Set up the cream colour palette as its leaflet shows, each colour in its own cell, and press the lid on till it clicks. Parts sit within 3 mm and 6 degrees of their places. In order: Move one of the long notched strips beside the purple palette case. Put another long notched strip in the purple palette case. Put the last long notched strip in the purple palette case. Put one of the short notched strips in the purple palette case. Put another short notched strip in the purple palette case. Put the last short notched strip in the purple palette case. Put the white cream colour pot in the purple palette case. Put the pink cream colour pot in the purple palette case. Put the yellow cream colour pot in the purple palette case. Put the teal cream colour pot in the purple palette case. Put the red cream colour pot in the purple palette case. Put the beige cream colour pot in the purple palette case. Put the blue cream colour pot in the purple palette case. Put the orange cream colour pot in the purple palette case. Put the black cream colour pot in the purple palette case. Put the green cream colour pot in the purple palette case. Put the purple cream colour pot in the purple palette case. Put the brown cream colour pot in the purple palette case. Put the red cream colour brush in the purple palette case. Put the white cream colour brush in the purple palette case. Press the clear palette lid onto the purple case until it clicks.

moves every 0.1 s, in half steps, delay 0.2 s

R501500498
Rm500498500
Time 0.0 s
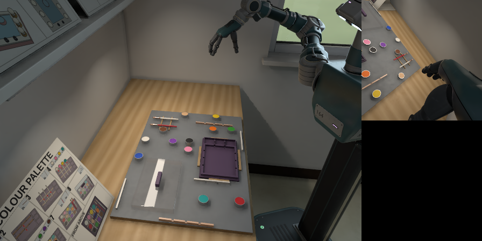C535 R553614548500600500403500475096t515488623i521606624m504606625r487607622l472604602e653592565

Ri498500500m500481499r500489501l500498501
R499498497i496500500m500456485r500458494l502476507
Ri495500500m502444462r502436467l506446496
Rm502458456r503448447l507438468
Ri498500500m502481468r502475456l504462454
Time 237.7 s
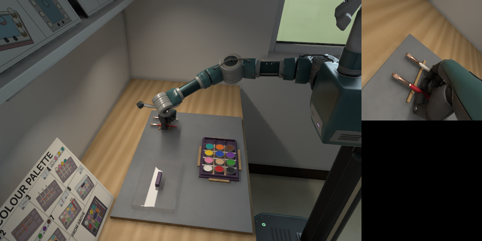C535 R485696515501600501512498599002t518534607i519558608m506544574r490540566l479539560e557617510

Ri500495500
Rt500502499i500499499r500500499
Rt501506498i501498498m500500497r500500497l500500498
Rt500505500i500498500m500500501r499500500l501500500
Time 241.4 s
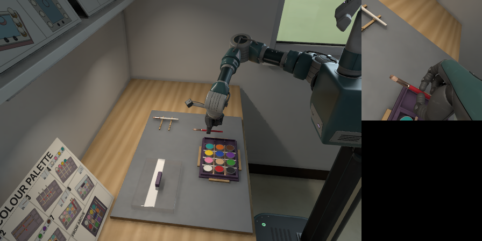C535 R540684485497599490518511598000t518535606i520553608m506545564r490542558l479541552e569606533

R524520483
R510512494498500499500
hold
R503500499
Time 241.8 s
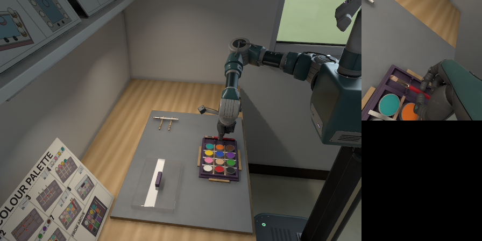C535 R548688480497599487519513597000t518535606i520553608m506545564r490542558l479541552e568609533

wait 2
R501500498
R499500497
R499502497
hold
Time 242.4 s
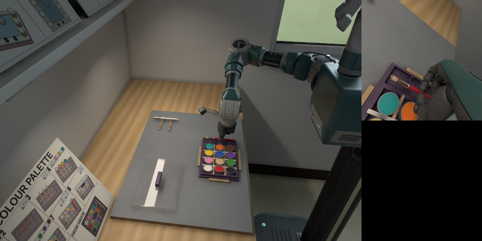C535 R548689480497599486519514597000t518535606i520553608m506545564r490542558l479541552e568609533

R501500498
R501498498t500501500r500501499
hold
R504502497
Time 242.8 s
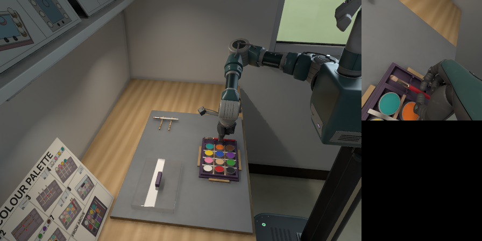C535 R548689480497599486519514597000t518535606i520553608m506545564r490542558l479541552e568609533

R509508500499500497500
R512512499
R507514499
R504512497
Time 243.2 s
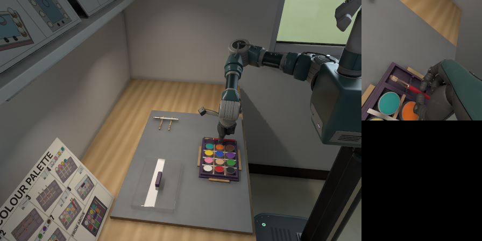C535 R549690480498599486519514597000t518534607i520552608m506545564r490542557l479541552e569610533

hold
R501500498
hold
hold
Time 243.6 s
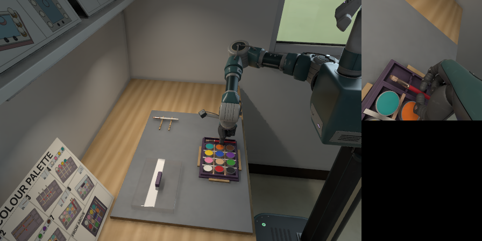C535 R549692480499599486519514597000t518534607i520552608m506545564r490542557l479541552e568611533

hold
R501492498
R501486498
R503482499
R503482499
hold
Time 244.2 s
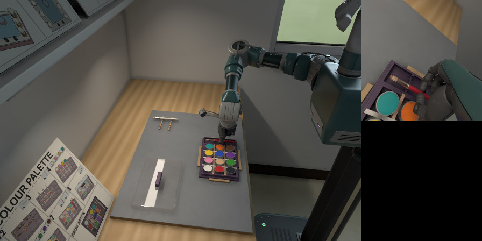C535 R549690480499599486519514597000t518534607i520552608m506545564r490542557l479541552e569610533

hold
hold
R499504497
R497508496501498503500
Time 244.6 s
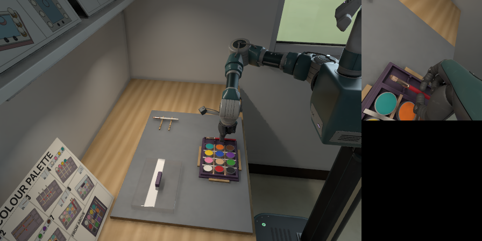C535 R549689481499599486519514597000t518534607i520552608m506545564r490542557l479541552e569609533

R496512498502498505500
R498512499502498505500
R500512500
R503510499
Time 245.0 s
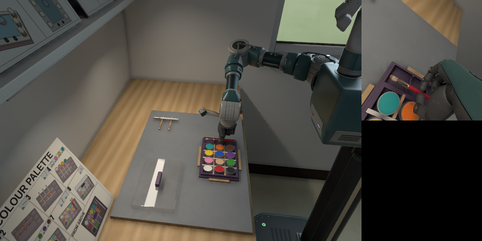C535 R548691480496599487518514597000t518534607i520552608m506545564r490542557l479541552e568610533

hold
hold
R501500498
hold
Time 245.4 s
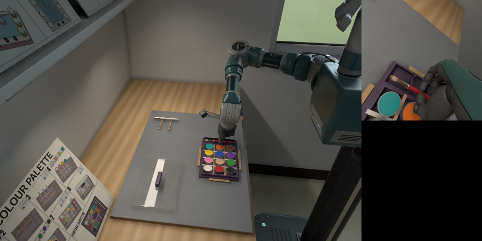C535 R548692481496599487517514597000t518534607i520552608m506545564r490542557l479541552e568611533

Ri500497498
Rt500501500i500499499
Rt500499500i500501500
R501498498t500498500i500501500
Rt500498500i500502500
Rt500497500i500503500
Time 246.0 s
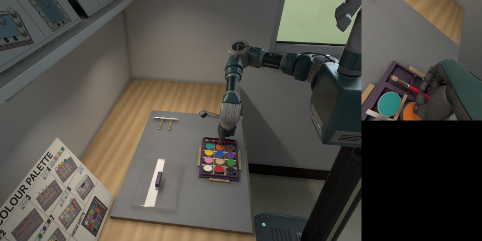C535 R548692481496599487517514597001t518533607i520554608m506545564r490542557l479541552e568611533

Rt500496500i499508500m500499504r500499502l500499502
Rt500498500m500500506r500499504l500499504
Rt500501500m500499507l500499503
Ri499502500m500500505
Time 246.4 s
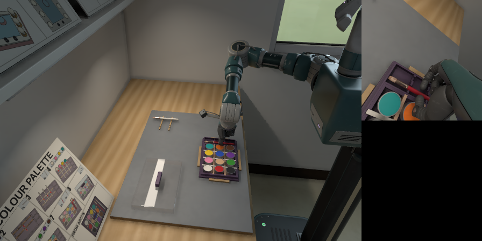C535 R548692481496599487517514597008t518529607i519561608m506544569r490541560l478540555e568611533

Rm500500504r500500502l500500502
hold
R502498496r500500502
Rr500500502l500500502
Rr500500502
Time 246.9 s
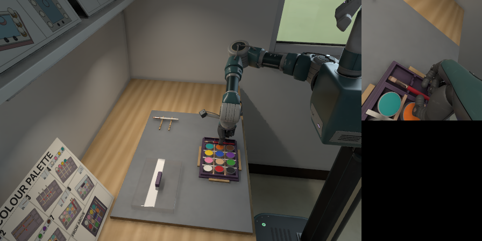C535 R548692481496599487518514597007t518531607i518562608m506544574r490541563l478540557e568611533

R503496499r500500502
R503494499l501500501
R501486498r500499501
R500478500r500499501l501499501
R492468507e503474506
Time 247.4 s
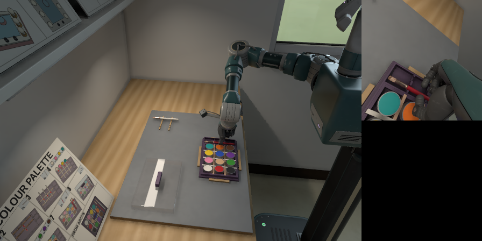C535 R549691481496599487518514597007t518531607i518562608m506544574r490541565l478540559e568610533

R478462516503498499500t500499500i500502500
R456464531504498500500
R436470548505498498500
R422476558505500498500
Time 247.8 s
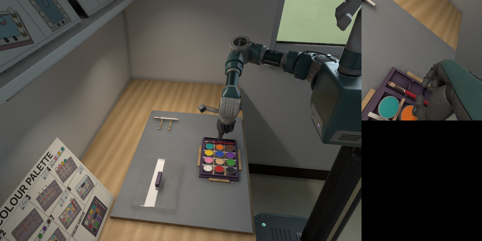C535 R545685483496599488517513598008t518531607i518563608m506544574r490540566l479539560e570605534

R418482561505498498500
R417488563507498499500
R417492563507498499500
R417496563506498501500
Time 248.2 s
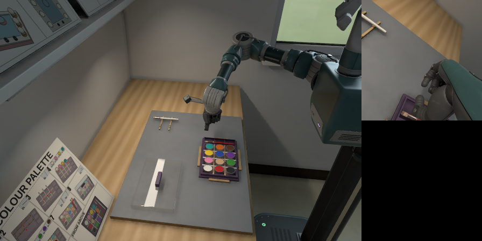C535 R529680496498600491516509598009t518530607i518564608m506544574r490540566l479539560e571602536

R417500563506498501500
R417504563506498501500
R417506563506498501500
R417510563507498499500
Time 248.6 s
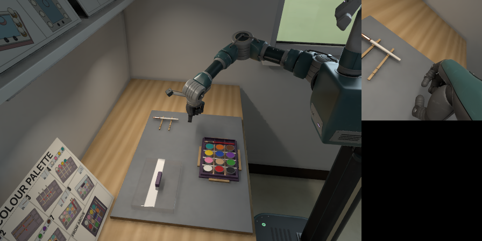C535 R512680510500600495515505599009t518530607i518564608m506544574r490540566l479539560e569602534

R418516561507498499500
R426524556506498501500
R437530546506498501500
R460530529
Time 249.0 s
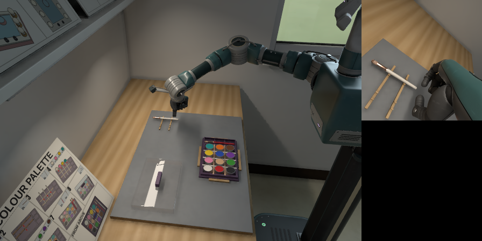C535 R495683524501600499514501599009t518530607i518564608m506544574r490540566l479539560e564607526

R480526512504498502500
R494514503
hold
hold
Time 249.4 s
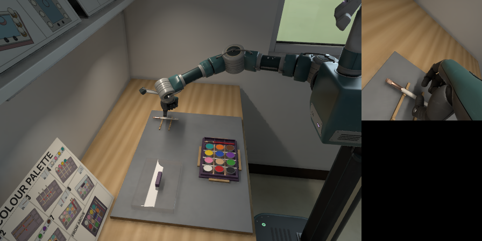C535 R487688530502600501513499599009t518530607i518564608m506544574r490540566l479539560e561612520

hold
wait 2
R503498495
hold
R502496496
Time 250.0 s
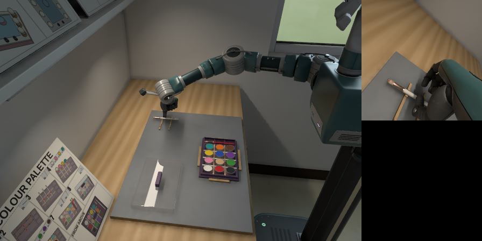C535 R487689530501600502513498599009t518530607i518564608m506544574r490540566l479539560e561612520

hold
hold
R504508497
R505518498
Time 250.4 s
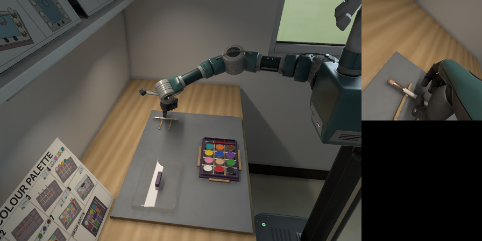C535 R487688530501600502513498599009t518530607i518564608m506544574r490540566l479539560e561612520

R504526500
R503528499t500503500i500497500
R504524497t500505500i501495500
R503516499i501494500
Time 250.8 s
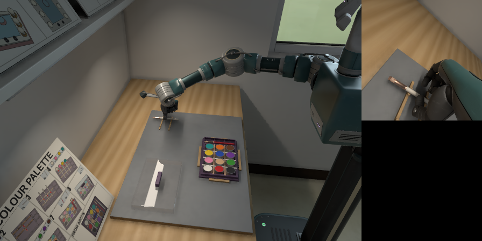C535 R487693530501600501513498599008t518531607i518564608m506544574r490540566l479539560e561615519

Ri501494500
Ri500494500
Rt500496500i500494500
R503500499i501494499
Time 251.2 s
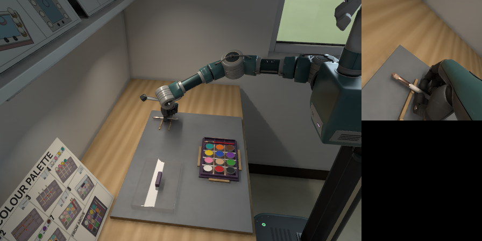C535 R487696530501600502513498599000t518535607i519556608m506544574r490540566l479539560e560616518

Rt500500499i500499499l500500499
Rt500505498i500498498m500500497r500500497l500500497
Rt500505498i500499498l501500497
Rt500504499i501497498m500500497r500500497
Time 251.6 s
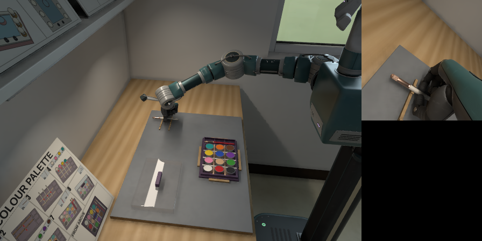C535 R487696530501600502513498599000t518533606i519553608m506544573r490540565l479539559e560616518

Ri501496498m500500497r500500497l501501497
Rm500500497
R501490498m500500497r500500497
R502484496m500500497r500500497l500500498
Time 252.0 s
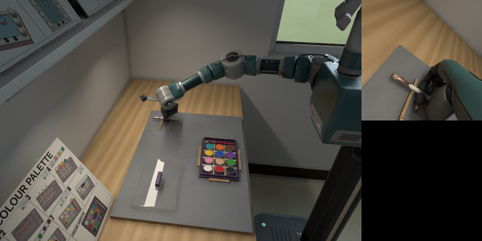C535 R487696530501600502513498599000t518535606i519553608m507544569r490540561l479540555e560616518

R504472497
R504466497m500500497r500501498l500501498
R503474499
hold
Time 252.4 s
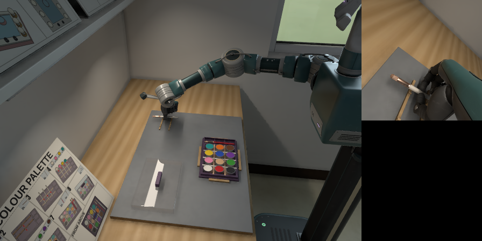C535 R487691530501600502513498599000t518535606i519553608m507544566r490540559l479540553e561613520

R501498498r500501499
hold
R504496497
R507488495
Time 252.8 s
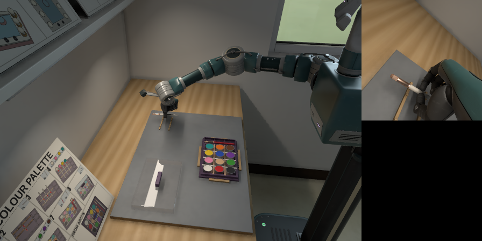C535 R487690530501600502513498599000t518535606i519553608m507544565r490541558l479541552e561613520

R515478490
R535470476
R556468462
R574472449500502500500
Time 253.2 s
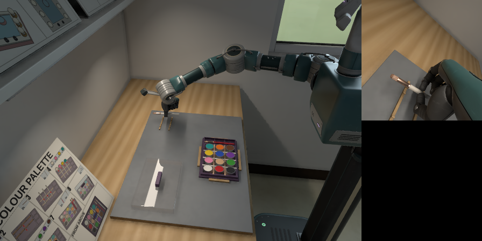C535 R490687528501600502513498599000t518535606i519553608m507544565r490541557l479541552e562610523

R585478441e523468534
R592484437501502498500
R592490436499502497500
R592496436499502497500
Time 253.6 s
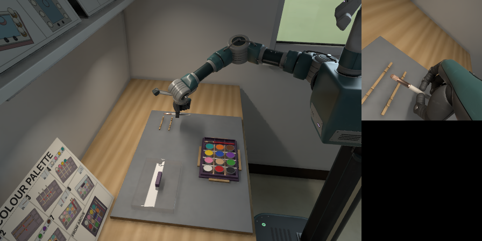C535 R506682516500600502514498599000t518535606i519553608m507544565r490541557l479541552e567603531

R592498436
R591500435499502497500
R591504435499504497500
R592510436e489488483
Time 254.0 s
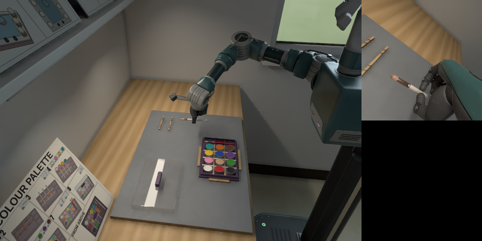C535 R525681503501600502514498599000t518535606i519553608m507544565r490541557l479541552e570602534

R590514436e486486479
R583518442500502500500e484504478
R573526450e485522481
R550526465499502497500
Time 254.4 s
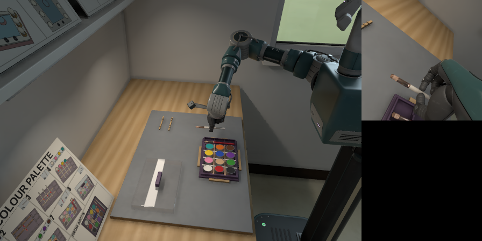C535 R543684490500600502516498599000t518535606i519553608m507544565r490541557l479541552e567601531

R526524480
R509514491
hold
hold
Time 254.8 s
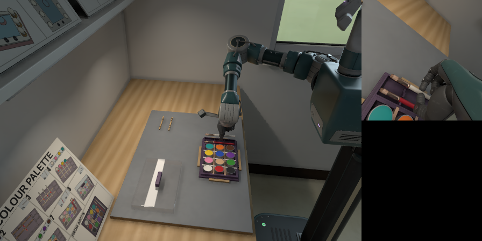C535 R549688486501600502517498599000t518535606i519553608m507544565r490541557l479541552e565605528

hold
R501506498500498504500
R501514498501496507500
R503518499
R501516498501500503500
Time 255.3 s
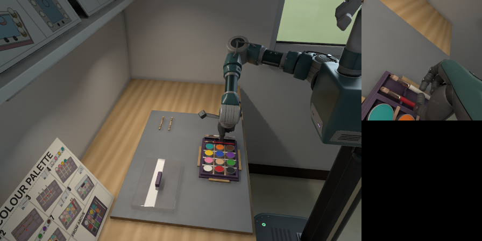C535 R549690486499600502515499599000t518535606i519553608m507544565r490541557l479541552e565606528

R501510498
R501504498
hold
hold
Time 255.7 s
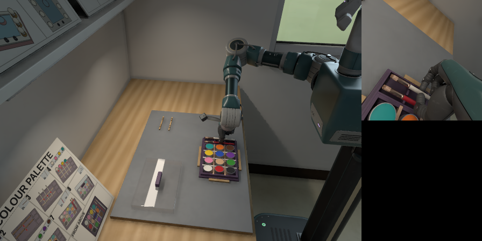C535 R549692486498600502515498599000t518535606i519553608m507544565r490541557l479541552e565607528

Rt500502500i500498499
Rt500499500i500499500
Ri500501500
Rt500498500i500502500
Rt500498500i500503500
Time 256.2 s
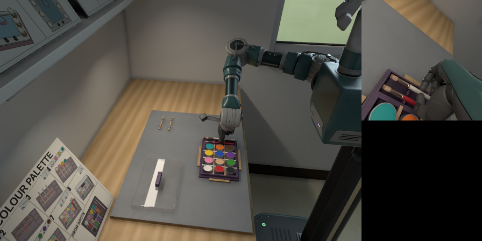C535 R549692486498600502515498599000t518533607i519553608m507544565r490541557l479541552e565607528

Rt500496500i500505500m500500501r500500501l500500501
Ri499507500m500499505r500500503l500500503
Rt500500499m500500506r500499503l500499503
Rt500502500m500500506
